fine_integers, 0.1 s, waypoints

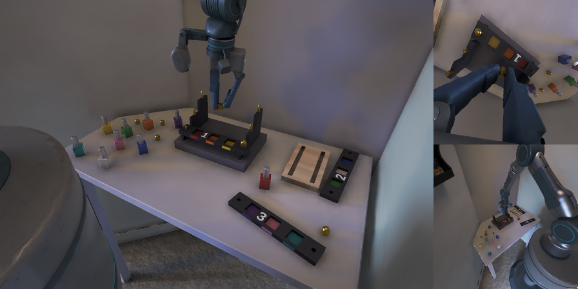R 577 -89 154, 0 6 -100, -25 97 6, 14. Camera 7 -354 475, 73 35 -59, 42 -91 -1
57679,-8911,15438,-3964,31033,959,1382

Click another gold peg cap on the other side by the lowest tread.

56897,-2014,12212,-501,31303,1298,0
